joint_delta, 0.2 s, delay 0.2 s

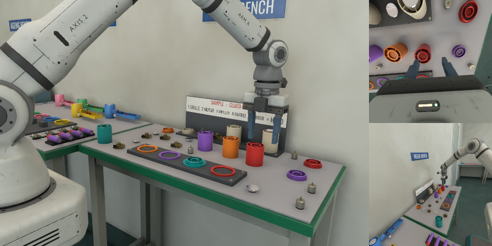R joints 27 40 85 0 55 -27, 607 -275 89, 0 0 -100, 0 -100 0, 58. Torso joints 418. Camera -137 -569 315, 77 59 -24, 61 -79 2

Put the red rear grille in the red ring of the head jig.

R530640242508609467500
